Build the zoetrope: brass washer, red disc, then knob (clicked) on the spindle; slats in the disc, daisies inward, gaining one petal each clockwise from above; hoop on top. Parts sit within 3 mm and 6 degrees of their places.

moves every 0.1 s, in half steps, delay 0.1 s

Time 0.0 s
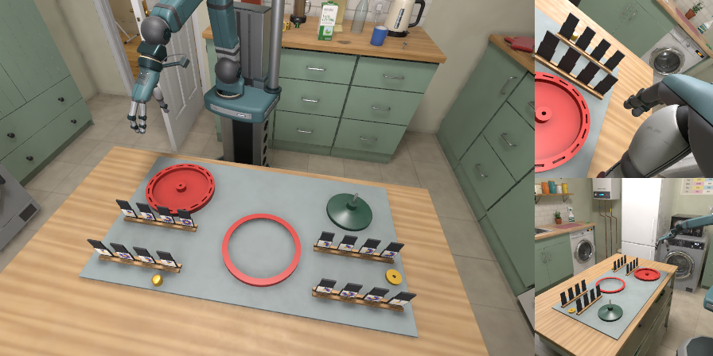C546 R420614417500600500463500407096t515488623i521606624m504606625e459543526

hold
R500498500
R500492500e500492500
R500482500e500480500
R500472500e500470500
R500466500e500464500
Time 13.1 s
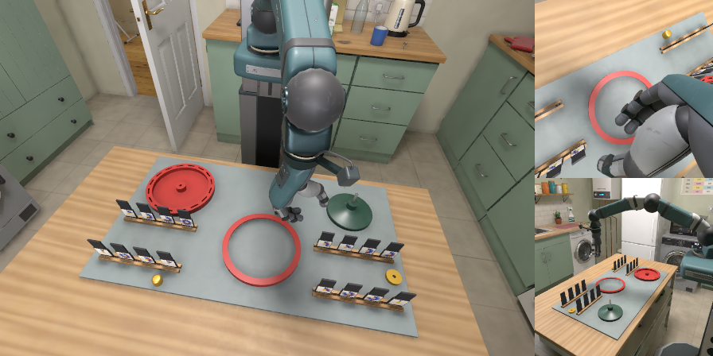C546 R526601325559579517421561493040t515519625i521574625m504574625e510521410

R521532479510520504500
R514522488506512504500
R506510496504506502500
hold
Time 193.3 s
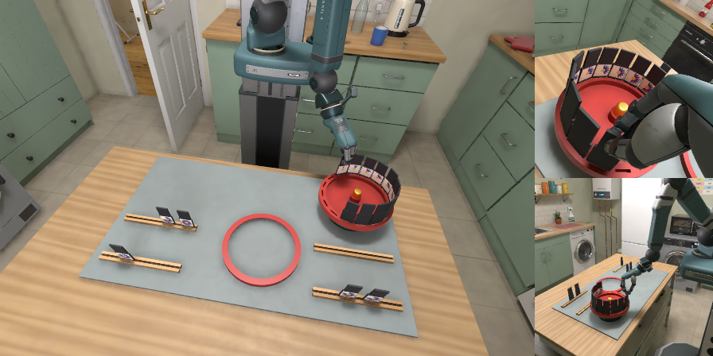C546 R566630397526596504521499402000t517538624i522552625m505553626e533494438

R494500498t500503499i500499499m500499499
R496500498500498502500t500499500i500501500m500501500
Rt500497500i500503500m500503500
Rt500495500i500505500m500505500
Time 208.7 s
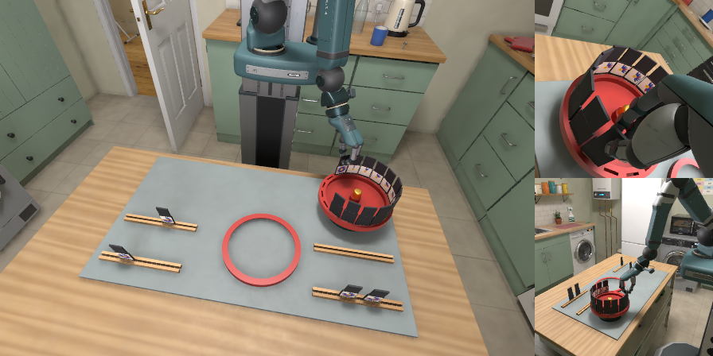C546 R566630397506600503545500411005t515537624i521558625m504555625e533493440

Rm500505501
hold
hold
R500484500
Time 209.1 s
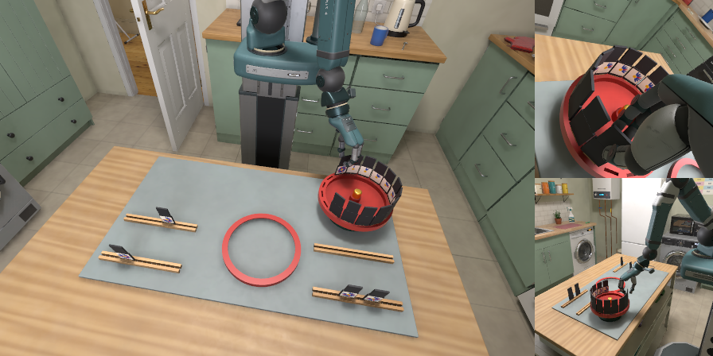C546 R566630397506600503545500411017t515531624i521563625m504563625e533493440

R498466500
R490458496498502500500
R476464491498504500500
R449476476498510502500
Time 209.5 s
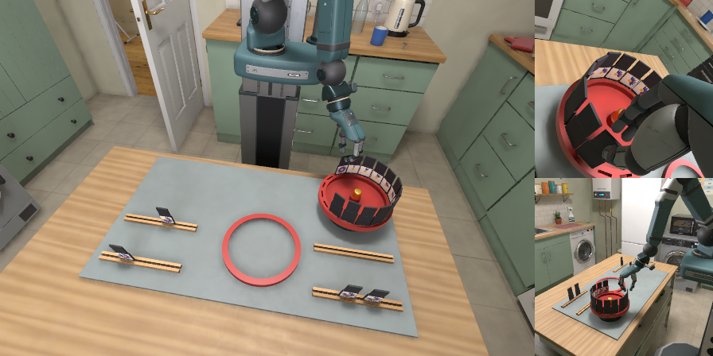C546 R565624397506600503545500411017t515531624i521563625m504563625e530489444

R423486464498516504500
R407494457498520506500
R398498453496520506500
R394502449496520506500
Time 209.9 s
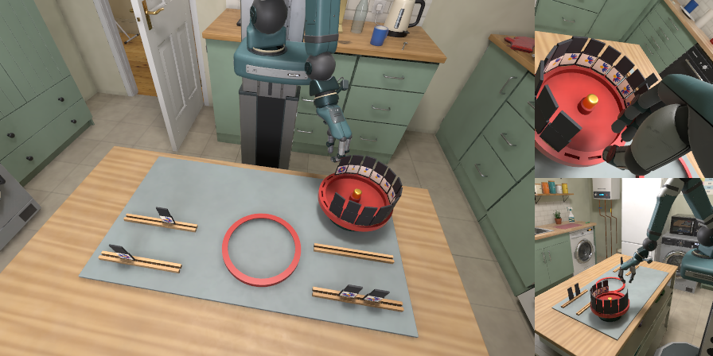C546 R549621390504600501534499406017t515531624i521563625m504563625e520486444

R394506449496520508500
R392508449498520508500
R392508451498520508500
R390508451496518508500
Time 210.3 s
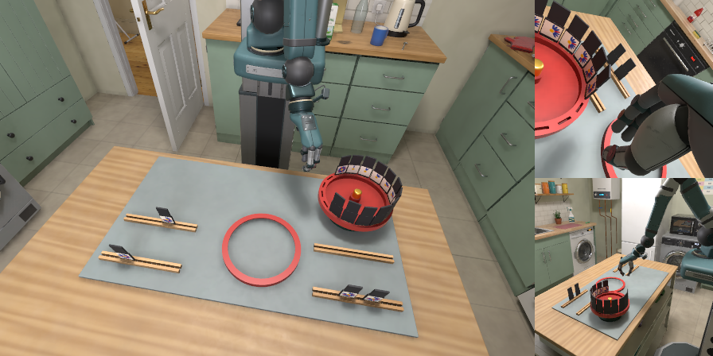C546 R530622381499600499522499402017t515531624i521563625m504563625e514487440

R390508451496518508500
R390508451498518508500
R392508449498516508500
R392508451498514508500
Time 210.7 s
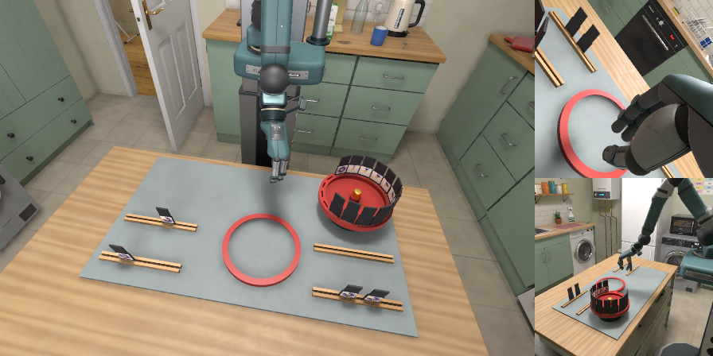C546 R509623371495600498508498400017t515531624i521563625m504563625e505490435

R392506451500514508500
R392506451500514508500
R392508453500512508500
R392508453498510508500
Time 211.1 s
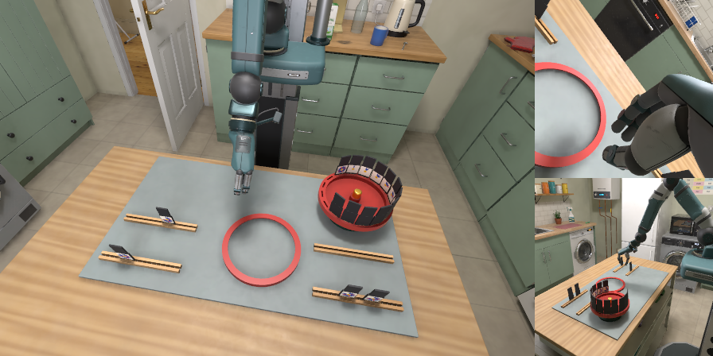C546 R487625361489599499498499400017t515531624i521563625m504563625e496494431

R394508451498510508500
R394508453500508508500
R394508453500508508500
R394506453500506508500
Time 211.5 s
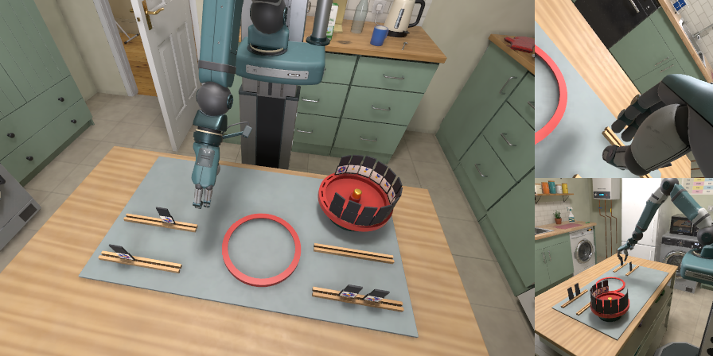C546 R465626351484599500491499400017t515531624i521563625m504563625e486501426

R396506453500506508500
R396508453500506508500
R396510453500504508500
R398514453502504508500
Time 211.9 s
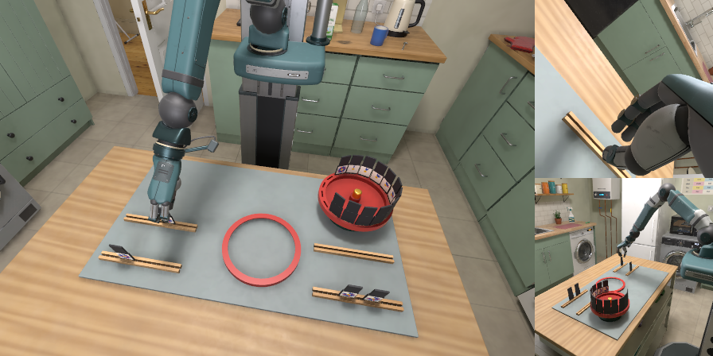C546 R444628341479598502487499401017t515531624i521563625m504563625e477509422

R402516453502504506500
R413520459500502506500
R427526466500500506500
R455530479498500504500
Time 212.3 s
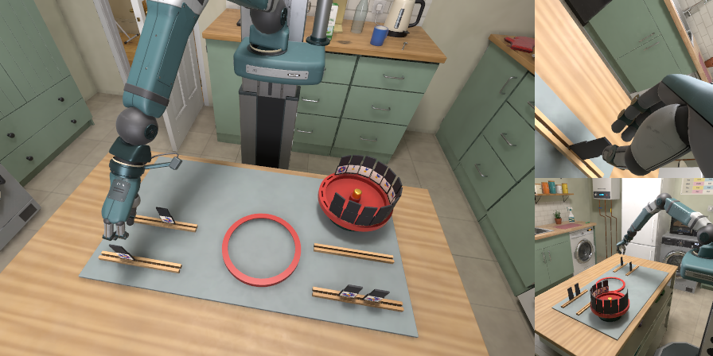C546 R423631331475597505484501401017t515531624i521563625m504563625e468522418

R480530493498500502500
R496518498
hold
hold
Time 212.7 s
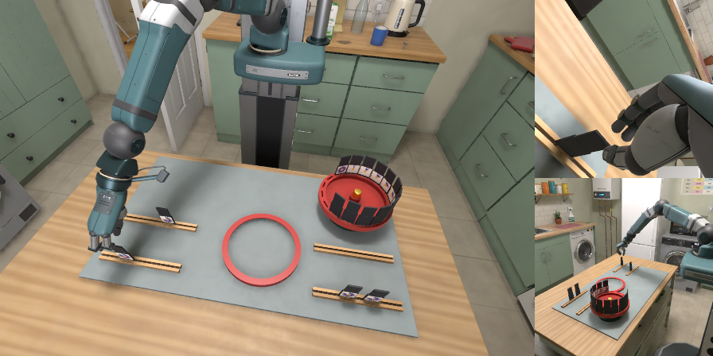C546 R417637329474596505484500401017t515531624i521563625m504563625e465530416

hold
R500512496500498502500
R500524492500496502500
R500532494
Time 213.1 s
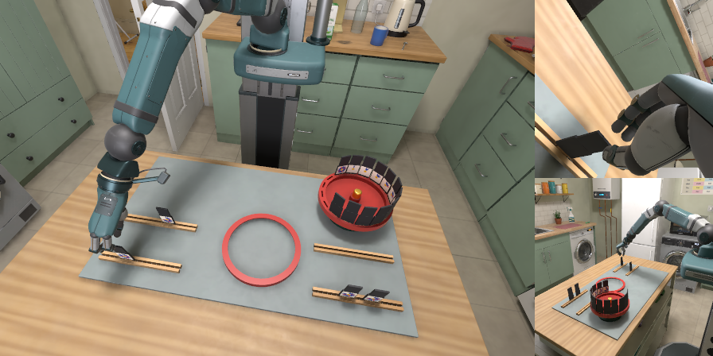C546 R417638328473596504485500401017t515531624i521563625m504563625e465531416

R500536498t500505500i500495500m500495500
R500532500
R500526500t500505500i500495500m500494500
R500514500t500505500i500495500m500494500
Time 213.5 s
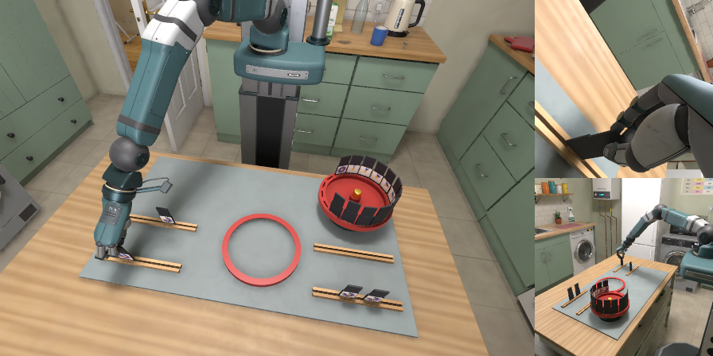C546 R417646328472596504485500401008t515535624i521558625m504558626e464538414

Rt500504500i500495500m500494500
Rt500504500i500495500m500494500
R500496500t500501500i500496500m500499500
R500484500t500505499i500498499m500499499
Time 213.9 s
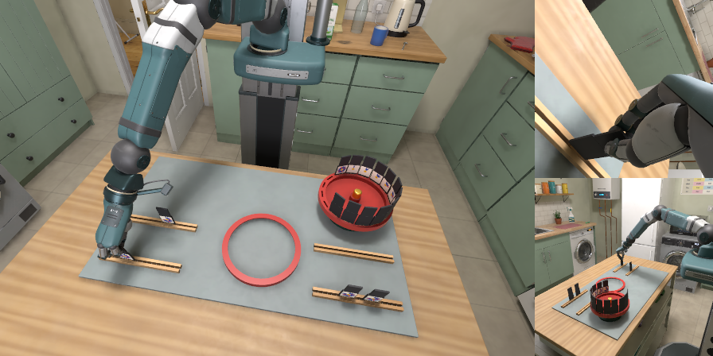C546 R417646328472596504485500401002t515537625i521554626m504553626e464538414

R502468500t501509497i499496498m500498498
R516460507500498500500t501512495i499495497m500496497
R537460517500496500500t501510496
R563464532500494500500t501511496i500493497m501495498
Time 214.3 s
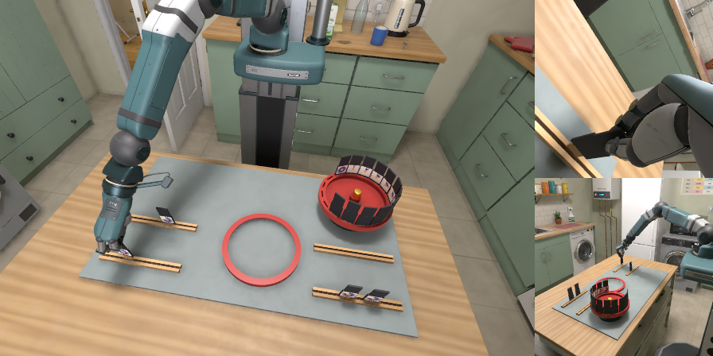C546 R419640329472596504486500401000t516539624i521554625m504553625e465533415

R583468541498492500500
R596472547498490498500t500510497
R598474549500490498500i499493498
R600478549500488498500
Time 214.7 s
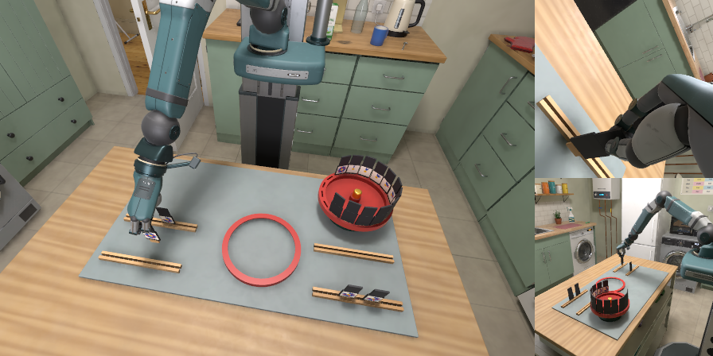C546 R437633337472596500493498400000t516539624i521553625m505553625e473518418

R602480549500488498500
R602482549500486498500
R602482547500486498500
R602482547500486498500
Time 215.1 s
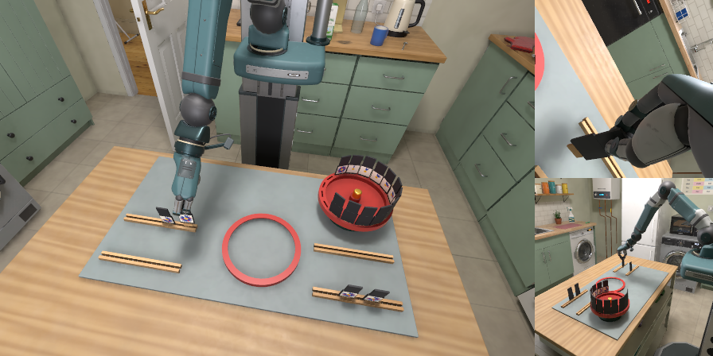C546 R458629347472596497502497400000t516539624i521553625m505553625e482506423

R604482549500484498500
R604482549500482498500
R604482549500482498500
R604482549500482498500
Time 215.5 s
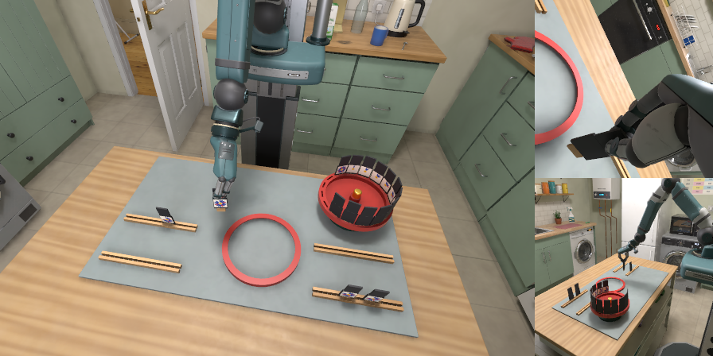C546 R481624359474596492515496401000t516539624i521553625m505553625e494495430

R604482547500480498500
R606480547502478498500
R606480549502478498500
R606482549500478498500
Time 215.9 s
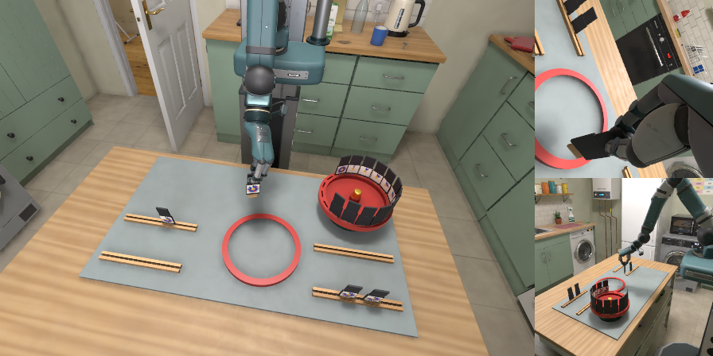C546 R500621367476596489528496404000t516539624i521553625m505553625e501490435

R606482549500476498500
R606482549500474498500
R606482549500474498500
R606482549500472498500
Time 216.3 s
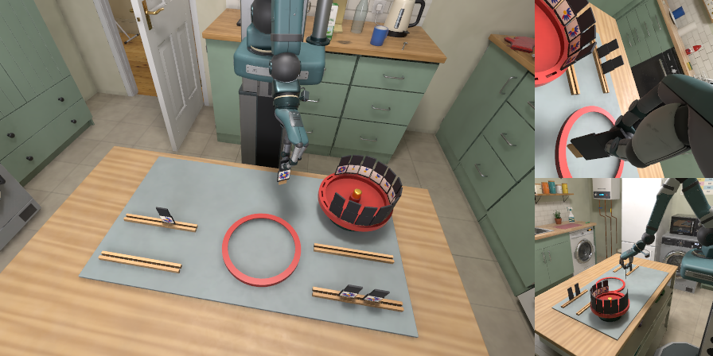C546 R523616379479596484547495412000t516539624i521553625m505553625e512485444

R608484551500472498500
R608486551500472496500
R606490549500472496500
R595498545502474498500
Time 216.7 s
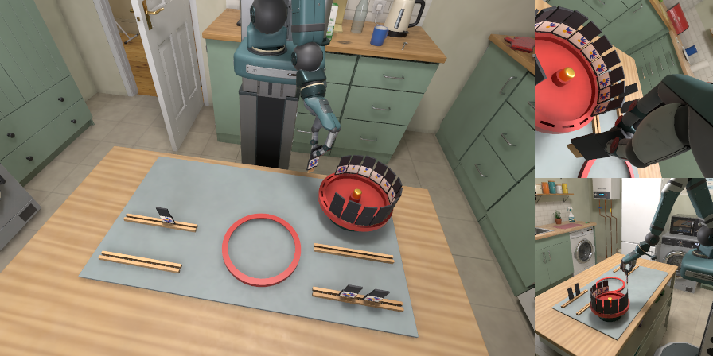C546 R544613389484597479564494423000t516539624i521553625m505553625e519482451

R581508537502478498500
R553526522500486498500
R526544511
R510548504
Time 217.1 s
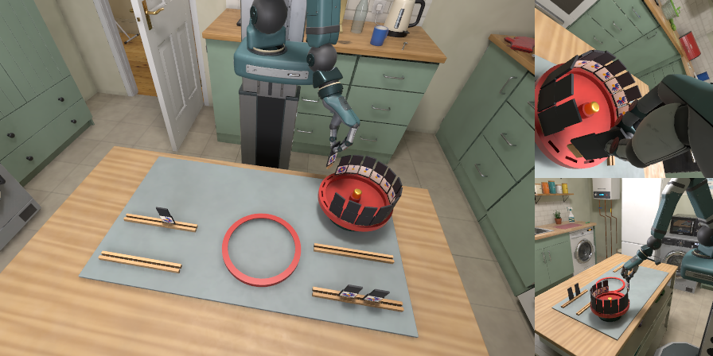C546 R555618394487597478571494430000t516539624i521553625m505553625e525485448

R506540502
R502522502
Rt500511497m500497499
R500500500
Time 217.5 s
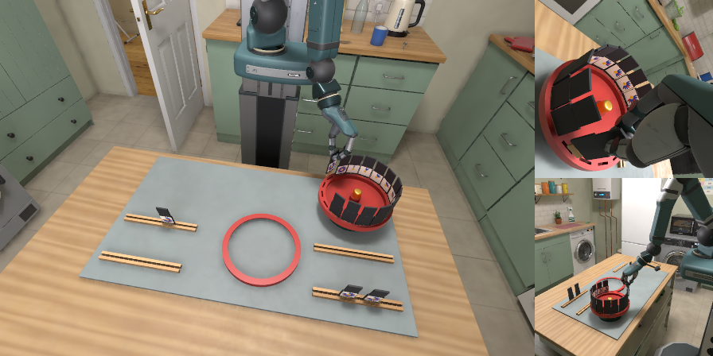C546 R556624394487597478571494430000t516539624i521553625m505553625e528489443

hold
R502500500
R506502500498498498500
R508506498494498498500
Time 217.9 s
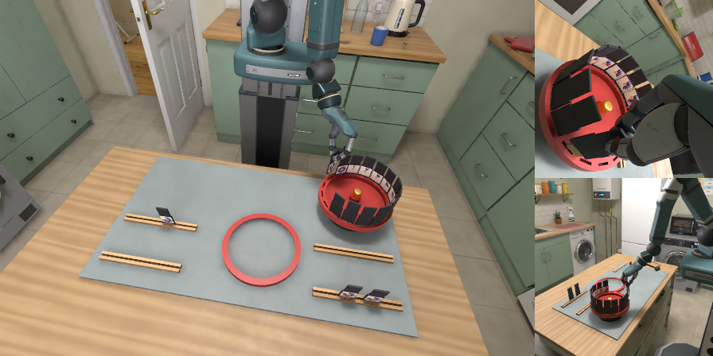C546 R556624394488597478572493430000t515539625i521553625m504553626e528489443

R506508498496498498500
R502508500
R500508500
R500510500
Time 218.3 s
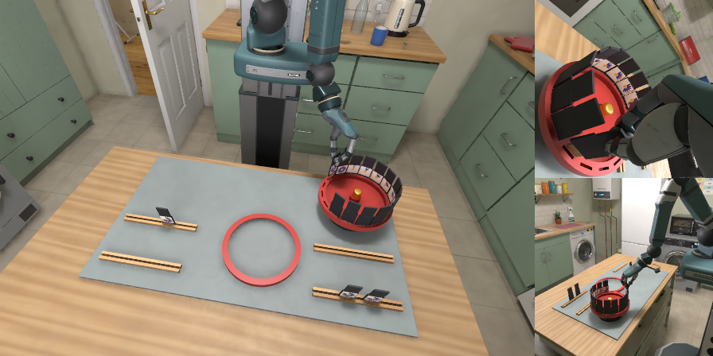C546 R557625394489596476572491431000t515539625i521553625m504553626e530490442

R500512500
R500512500
R500510500
R500508500
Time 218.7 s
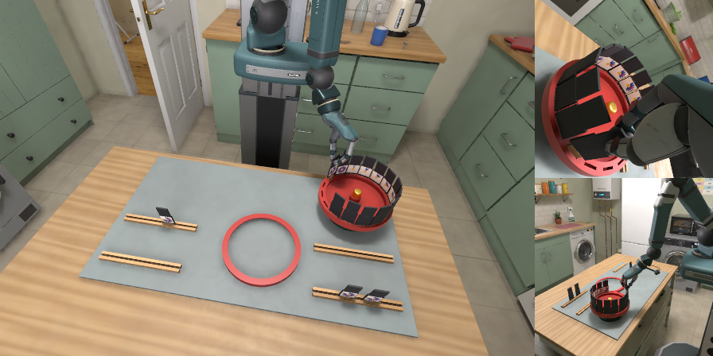C546 R557628394489596476572491431000t515539625i521554626m504553626e531493439

R500506502
hold
hold
hold
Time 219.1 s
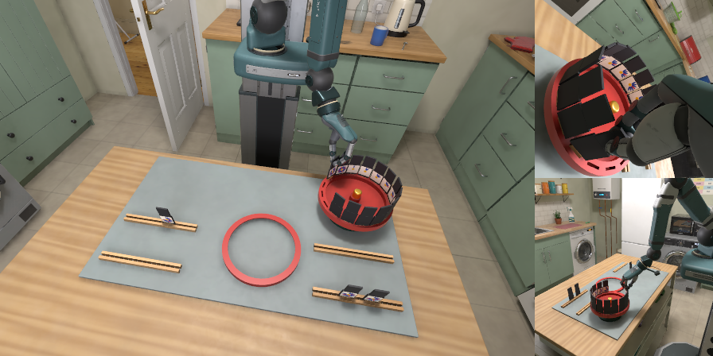C546 R557629394489596476572491431000t515539625i521554626m504553626e531493438

R500506500
R502512500502502498500
R504508502504504496500
R506502504508508494500
R510500508510512492500
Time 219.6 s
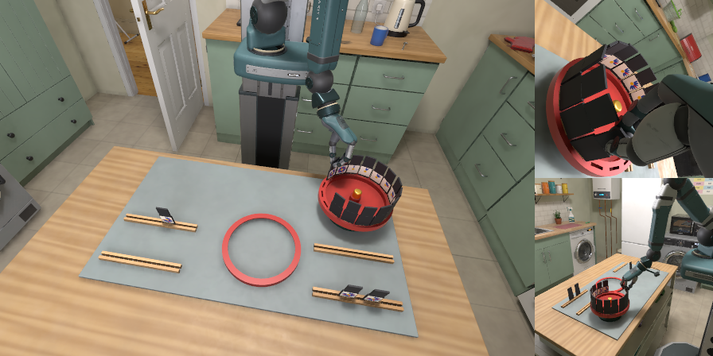C546 R558630394490597477571491430000t515539625i521554626m504553626e532494437

R514500508514514488500
R518500509516518485500
R522498509517522483500
R524498509517524481500
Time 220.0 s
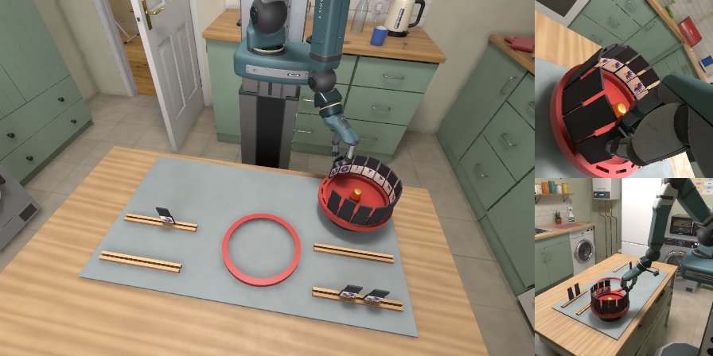C546 R561631396497599488561493421000t515539625i521554626m504553626e533494439

R526500507517526479500
R526500507515526480500
R526500507513524480500
R526500505513524478500
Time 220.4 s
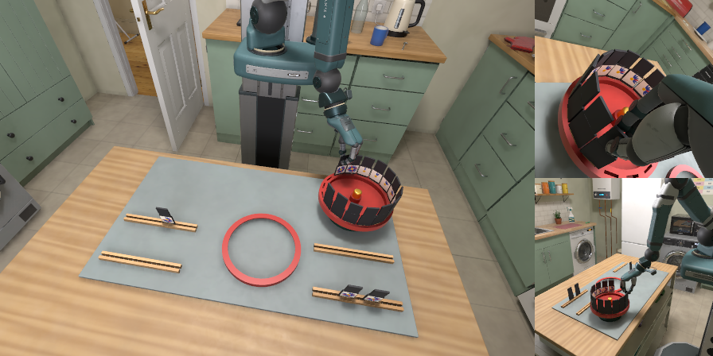C546 R566630398509600499546495411000t515539625i521554626m504552626e534494439

R526500503513526478500
R526500503511526476500
R526500501509524476500t501511496
R524500499509524476500
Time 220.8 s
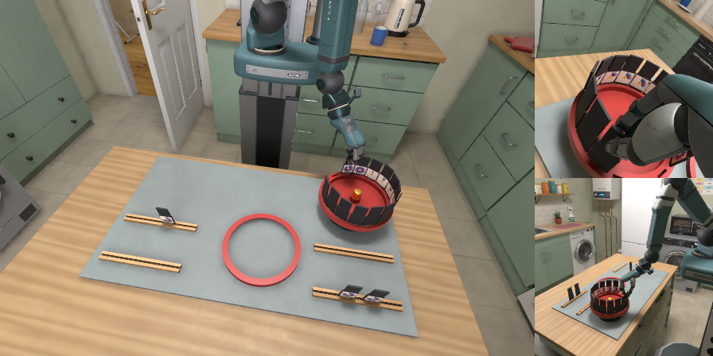C546 R573630399528596505525497403000t515539625i521554626m504552625e537496439

R520502499507522476500
R516502499505518480500
R514500500503514484500
R510500500502510486500
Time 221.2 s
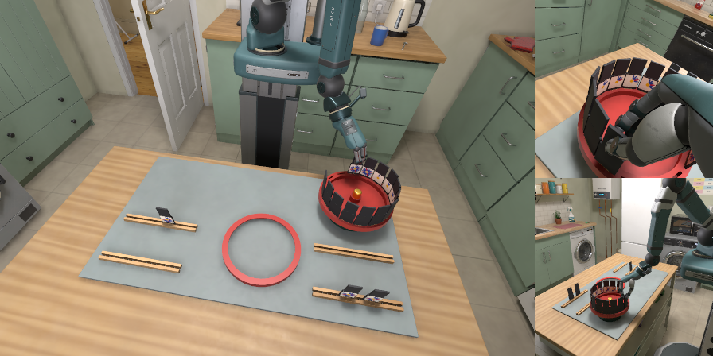C546 R577630398543590504510500401000t516539624i521555626m505552625e539498437

R506502500502506492500t500508497i500493497m500499499
R504500500t500503499i500498499m500499500
R502500500500500498500t500499500i500501500m500501500
Rt500497500i500503500m500504500
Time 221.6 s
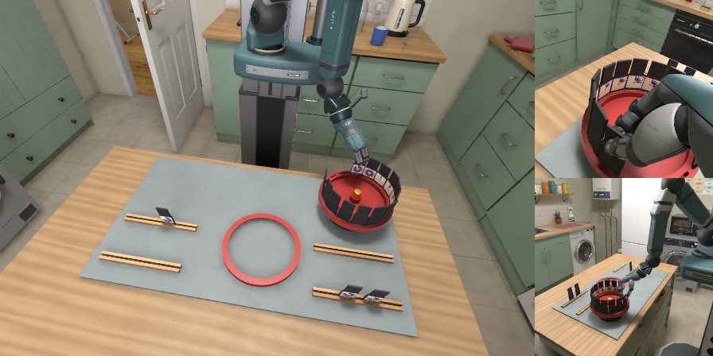C546 R579630398547588503506500400000t516538625i521555626m504552625e540499437

Rt500495500i500505500m500506500
Rt499490499i500511499m500512500
Rt499493500i500508500
Ri500505500
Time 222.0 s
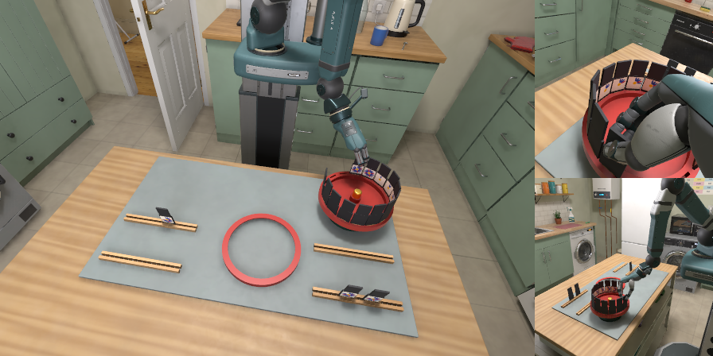C546 R579630398548588503506500400011t516533624i521560626m504558625e540499437

hold
Ri500499500
hold
hold
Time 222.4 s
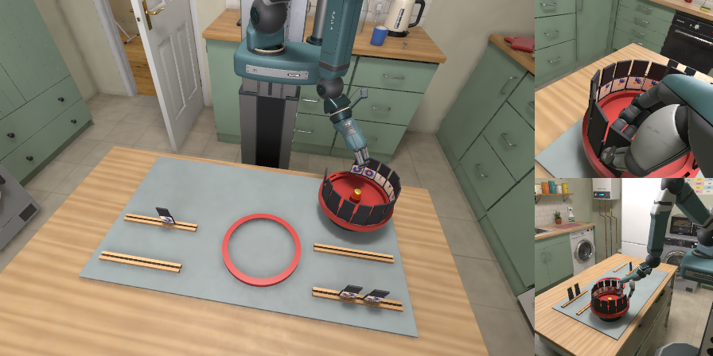C546 R579630398548588503506500400021t515529625i521565626m504565625e540499437

R500482500
R500464500
R498452494500502500500
R495450482
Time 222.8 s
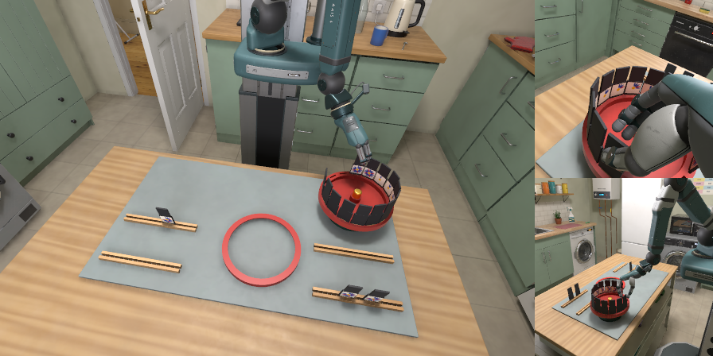C546 R579624398548588503506500400021t515529625i521564626m504565625e537494441

R489456456500506502500
R482466431500510504500t500502500i500499500
R477478411500510506500m500499500
R473486399500512506500
